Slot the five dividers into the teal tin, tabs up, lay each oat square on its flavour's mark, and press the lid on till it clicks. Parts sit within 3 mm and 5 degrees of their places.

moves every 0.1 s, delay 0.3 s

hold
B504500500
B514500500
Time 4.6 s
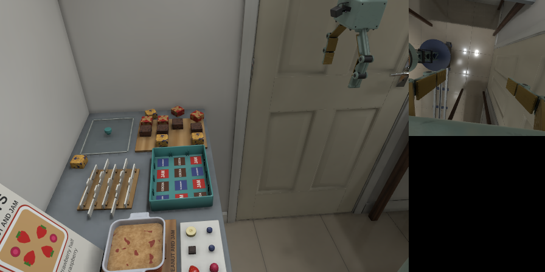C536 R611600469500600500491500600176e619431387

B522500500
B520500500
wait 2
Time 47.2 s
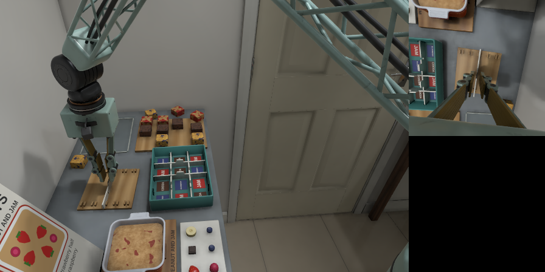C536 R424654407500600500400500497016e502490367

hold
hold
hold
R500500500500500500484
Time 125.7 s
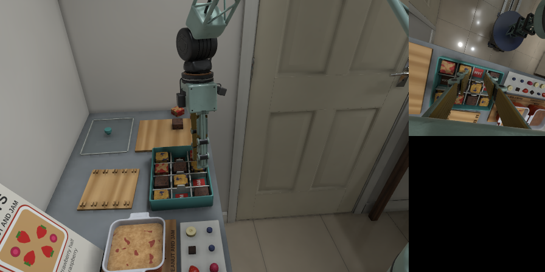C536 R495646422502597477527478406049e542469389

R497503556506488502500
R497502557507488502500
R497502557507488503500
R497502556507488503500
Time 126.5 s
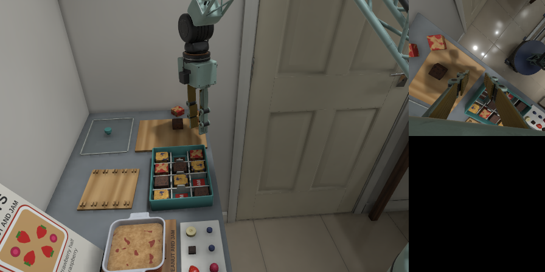C536 R493647469501599489558490419049e544483408

R497502550506491501500
R497502541505493501500
R498501530
R499502518
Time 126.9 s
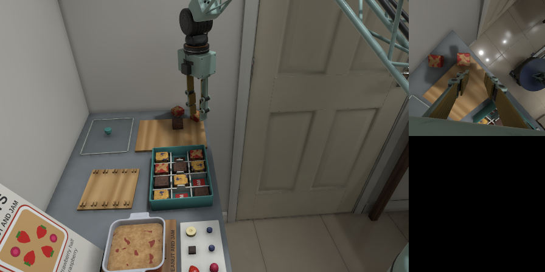C536 R492647492501600496571496430049e545492417

R499501509
hold
hold
hold
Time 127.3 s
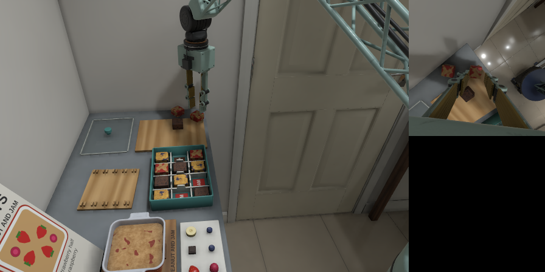C536 R492648505500600498575499434049e545499423

R500505500500499500505
R499509500
R499515500
R499516500
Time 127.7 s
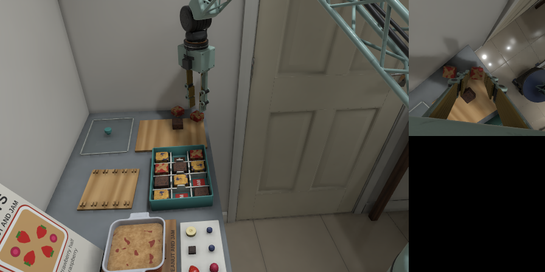C536 R492648506500600500575500434049e545499422

R500514500501499500500
R500510500
hold
hold
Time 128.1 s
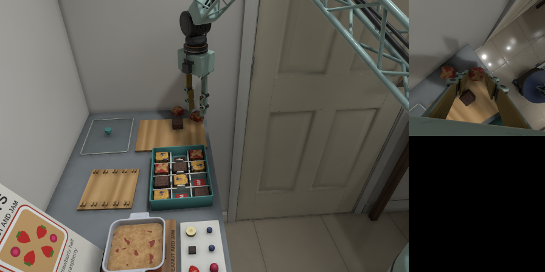C536 R491652505500600499576499435054e544502424

hold
hold
R500500500500500500486
R500500500
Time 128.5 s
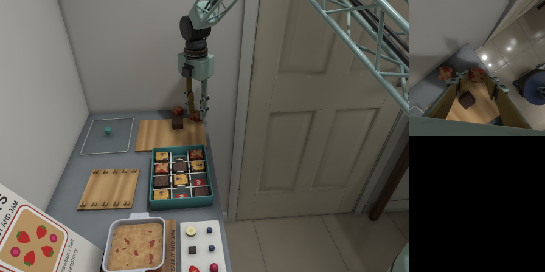C536 R491656506500600500577500436054e543503424

hold
hold
R500499500
R500492500
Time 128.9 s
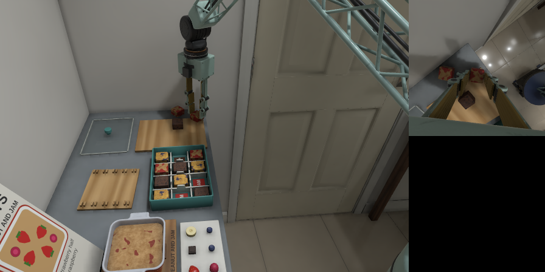C536 R491655506500600500577500436044e543503424

R500482499
R499472493
R499469484500498500500
R497476467500494500500
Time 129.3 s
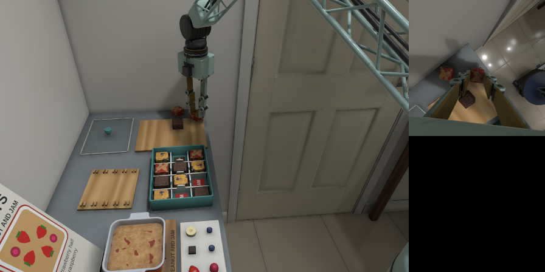C536 R491654506500600500577500436042e543502424

R496487452499491500500
R494496444499488499500
R495499443499487499500
R495500442498487499500
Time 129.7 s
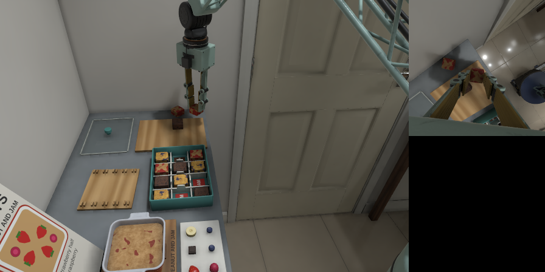C536 R491643496499600501580501440042e545492417

R496501442498487499500
R495501442498487499500
R495501442498487499500
R496501443498487499500
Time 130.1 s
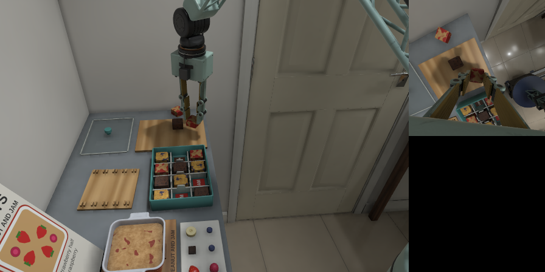C536 R488643472500600502589501455042e543480404

R495501443498487499500
R495501442498487499500
R495501443498487500500
R495501443498487500500
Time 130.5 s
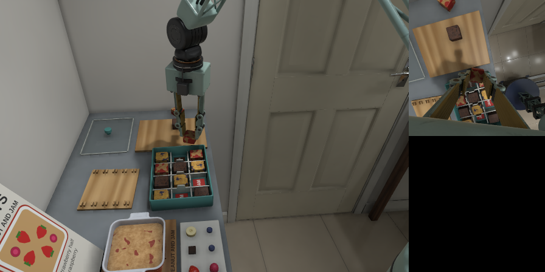C536 R486643448500600502596501473042e541471391

R495500442497487499500
R495501442497487499500
R495501444498488500500
R496501449498490500500
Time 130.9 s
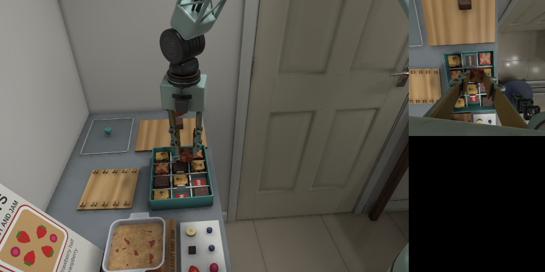C536 R484643424500600502600501492042e538464379

R496501456498493500500
R497501469498496499500
R498500481
R499501492
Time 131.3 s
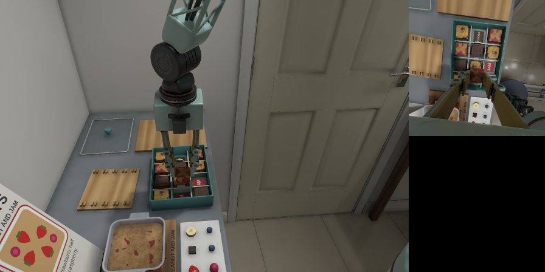C536 R482644402500600502600500508042e535460366

hold
hold
R500500501498500500500
R500500500
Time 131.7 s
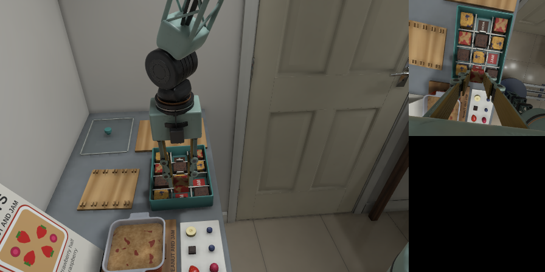C536 R482644395501600501599499510042e533458361

hold
R500501499
R500506500
R500512500
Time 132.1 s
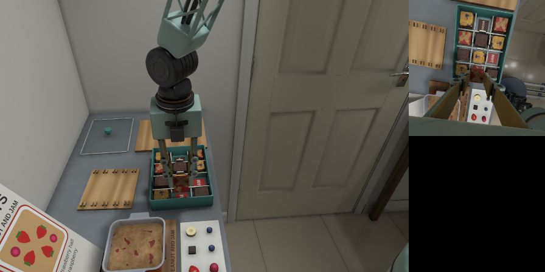C536 R482644395501600500599500510042e533459362

R500519500
R500521500501500501500
R500520500
R500516500
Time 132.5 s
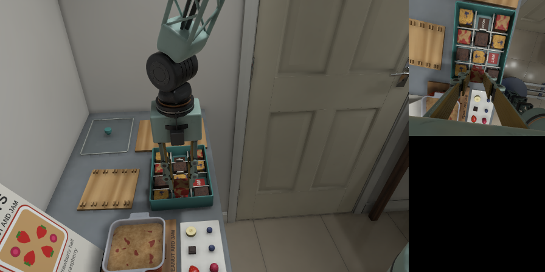C536 R482648395501600499599499510042e532460363

R500511500
R500509500500500500500
R500505500
hold
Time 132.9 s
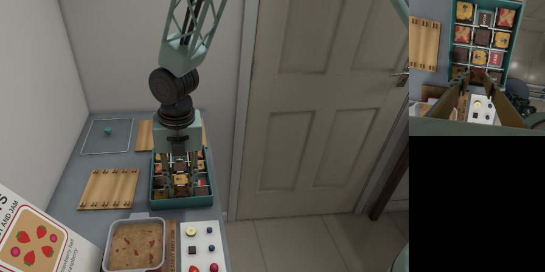C536 R482655395500600500599500510042e527465366

hold
R500500500500500500505
hold
hold
hold
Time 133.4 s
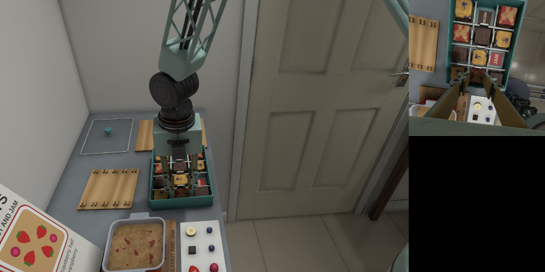C536 R482657395500600500599500510042e526467367

R500496500
R499488500
R499479505
R499473513
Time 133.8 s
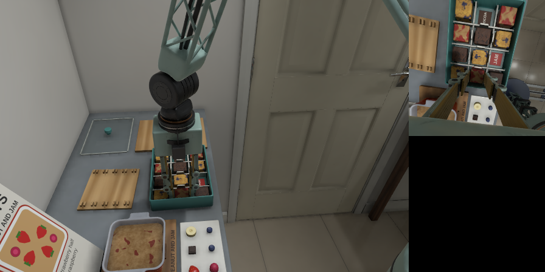C536 R482657395500600500599500510047e526467367

R497477528
R496487542
R494498553
R494502556
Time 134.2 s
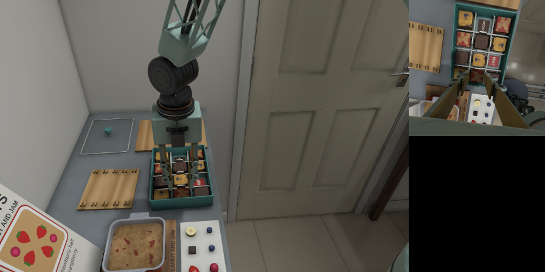C536 R481648399500600500599500510047e530462365

R494502556
R495502556
R494502557
R494502556502501501500
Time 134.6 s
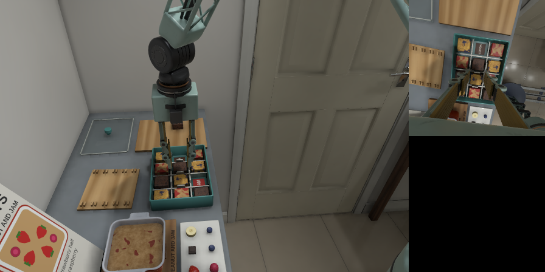C536 R479646420500600499599500510047e533466375

R494503556
R495503556
R494502556
R494502556
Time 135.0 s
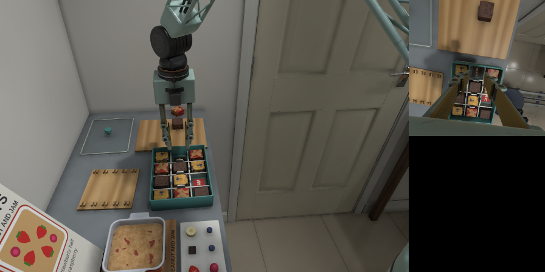C536 R477647443500600498600500510047e533473388

R494503556
R494503556
R495503552
R495502546
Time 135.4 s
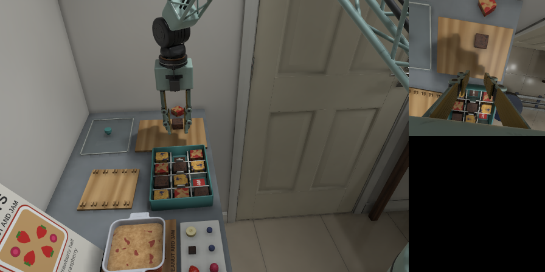C536 R474647466500600498600500510047e534483400

R496502536
R497502524
R499502512
R499500505502501500500
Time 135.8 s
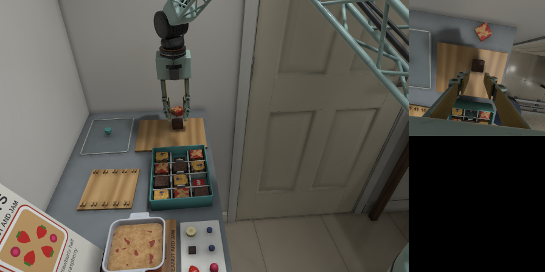C536 R472648486500600498600500510047e533495411

hold
hold
hold
R500505500501500500507
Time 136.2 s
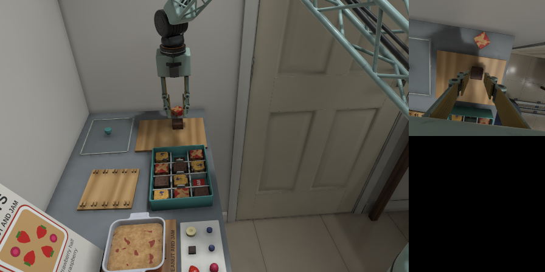C536 R472648491500600499600500509047e533499414

R500510499
R500515499
R499516500
R500514500
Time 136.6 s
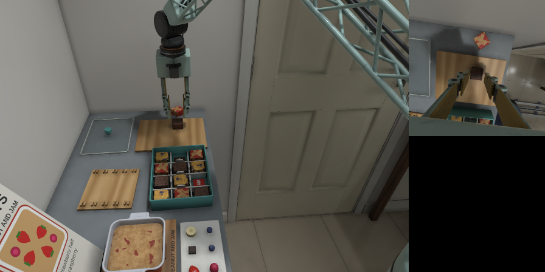C536 R472648491500600500600500509049e533499414

R500510500
hold
hold
hold
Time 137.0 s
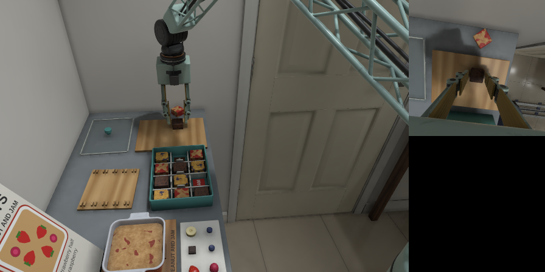C536 R472655491501600500600499509054e532502415

R500500500500500501486
hold
hold
hold
R500498500
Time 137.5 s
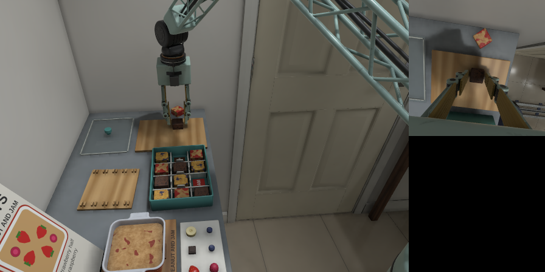C536 R472656491500600500600500509054e532503416

R500492500
R500483499
R501473493
R502469484
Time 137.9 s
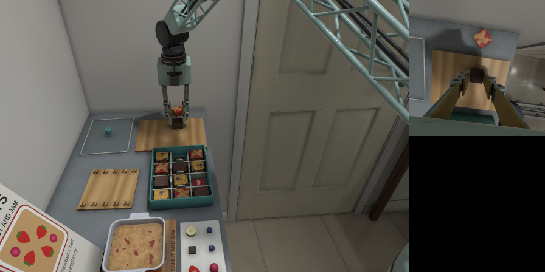C536 R472656491500600500600500509042e532502416

R503476467
R504487453
R505497444499499499500
R507500442
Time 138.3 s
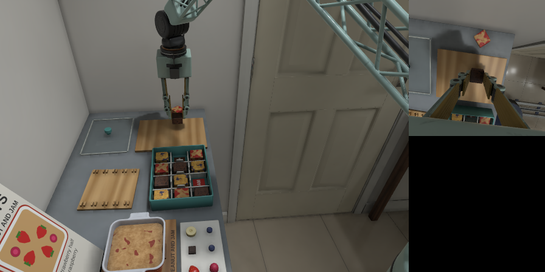C536 R472646488499600500600501509042e534495411

R506502442
R506502443
R506502448498499499500
R505502455
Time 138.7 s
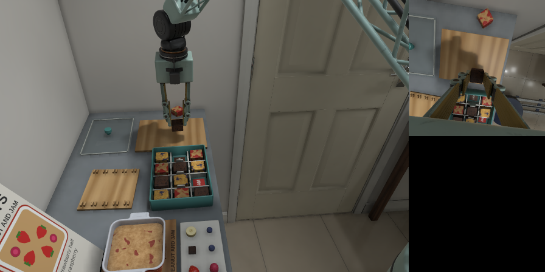C536 R474643467499600501600501509042e535481399

R504501468
R502500480
R501501492
hold
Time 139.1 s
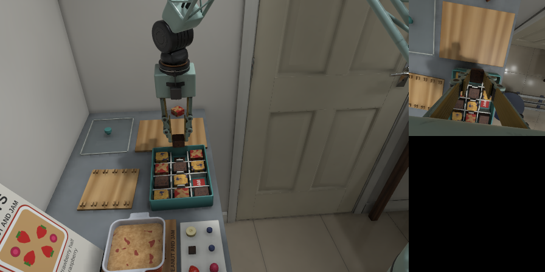C536 R477644445499600502599501510042e535472388

hold
R500500500499500499500
hold
hold
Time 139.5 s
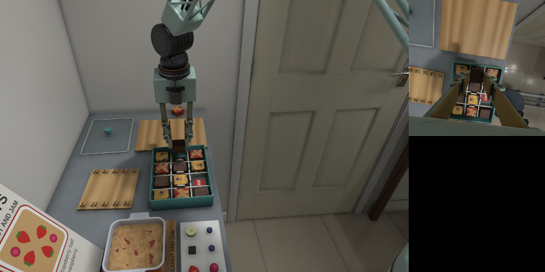C536 R477644440500600501599500510042e535471385

R500505501
R499512501
R499519501
R500522500
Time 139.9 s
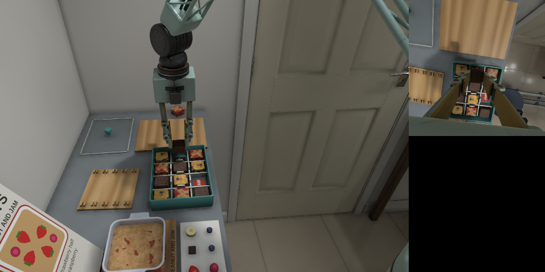C536 R477644440500600500599500510042e534472386

R501520500
R500516500
R500511500
R500508500
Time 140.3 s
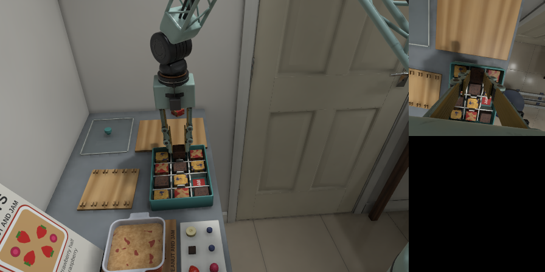C536 R477651440501600500599499510042e531476388

R500505500
hold
hold
R500500500500500500505
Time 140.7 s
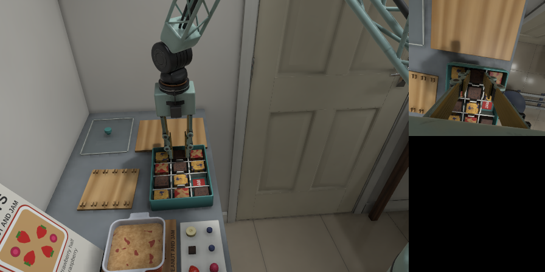C536 R477657440501600500599499510042e529479390

hold
hold
hold
R500498500
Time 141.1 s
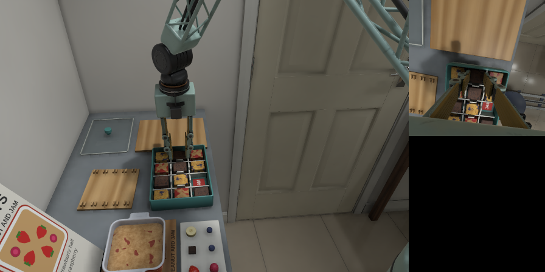C536 R477657440500600500599500510047e529479391

R500491500
R500482501
R500476510501497501500
R499475522501494501500
R498485538501490502500
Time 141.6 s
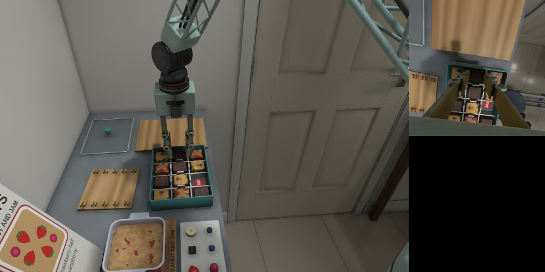C536 R477655440500600500599500510047e530478390

R497496551502486502500
R498504557503484502500
R497505558504484503500
R498504557505485503500
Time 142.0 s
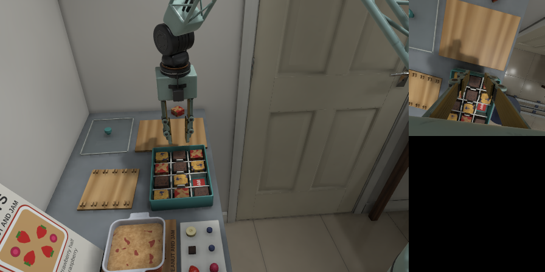C536 R477646448498600501598501518047e534475391

R498505558506485503500
R497506558506485503500
R497505558506485503500
R497505558506485502500
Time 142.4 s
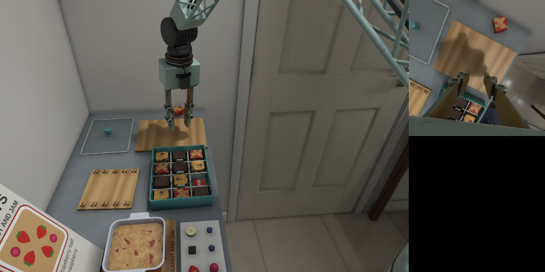C536 R476648475495600504590503543047e536484403

R497505557507485502500
R498505551506487502500
R499504544506490502500
R499503532
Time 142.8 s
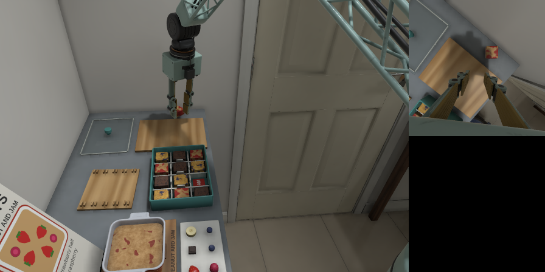C536 R475650499491599508579502562047e538494414

R498503519503498502500
R499501509
hold
hold
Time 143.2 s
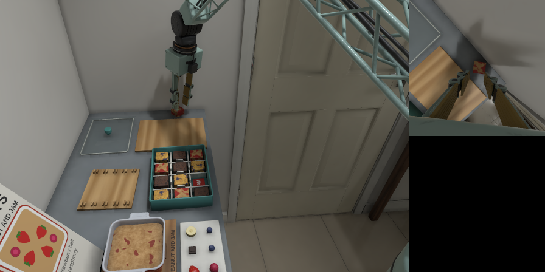C536 R474651515489599510571501571047e540504423

hold
R500505500501500500507
R500510500
R500515500
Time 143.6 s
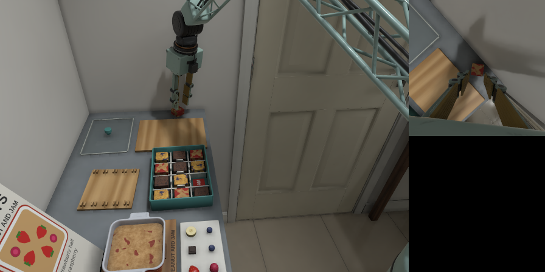C536 R474651516487599512570501571047e540505424

R500516500
R500512500
R500508500
R500503500
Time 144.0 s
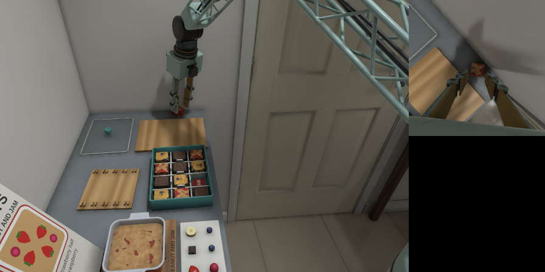C536 R474656516488598512570500571054e540507424

hold
hold
R500500500
R500501500500499500486
